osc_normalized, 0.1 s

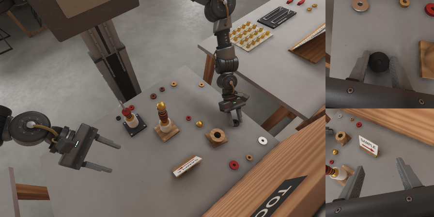R 581 -223 308, 53 47 -70, 67 -75 0, 59. L 672 309 22, 68 -18 -71, -25 -97 0, 37. Base. Camera 788 -123 756, -48 22 -85, 57 81 -11

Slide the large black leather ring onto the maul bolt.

[0.000, 0.000, 0.000, 0.000, 0.000, 0.000, -0.07, -0.048, -0.048, 0.120, 0.000, -0.001, -0.049, 0.50, 0.000, 0.000, 0.000]
